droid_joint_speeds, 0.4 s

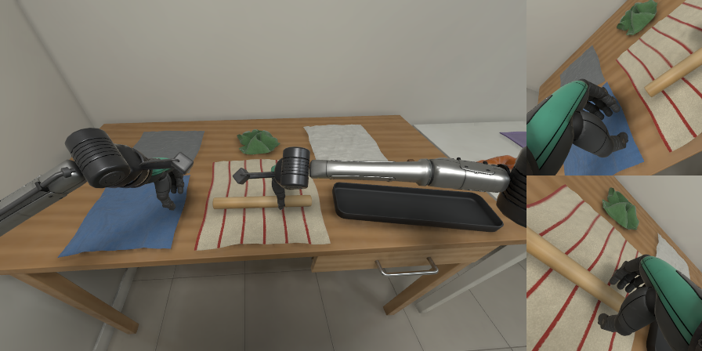R joints 84 34 -99 107 -139 72 -100, 500 -46 939, 1 -5 -100, 100 7 1, 50, tips 15 14 125, 21 79 126, 4 79 126, -13 80 122, -27 82 109. L joints 34 60 -34 132 41 -86 53, 434 206 1011, -1 0 -100, -100 -2 1, 35, tips 15 -23 124, 21 -72 125, 4 -73 125, -12 -74 122, -28 -76 109. Torso joints 323. Base. Head 0 40. Camera 108 0 1385, 73 0 -68, 0 -100 0

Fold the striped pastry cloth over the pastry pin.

[0.02, 0.45, 0.01, 0.43, -0.01, -0.01, 0.05, 0.48, 0.000, 0.000, 0.000, 0.000, 0.000, 0.000, 0.000, 0.000, 0.000, 0.000, 0.000, 0.000, 0.000, 0.000, 0.000, -0.04, -0.30, -0.30, -0.09, -0.41, -0.01, 0.11, 0.61, 0.000, 0.011, 0.000, 0.000, -0.005, 0.000, 0.000, 0.004, 0.000, 0.000, 0.000, 0.000, 0.000, 0.000, 0.000, 0.000, 0.000, 0.000, 0.000, 0.00, 0.00]
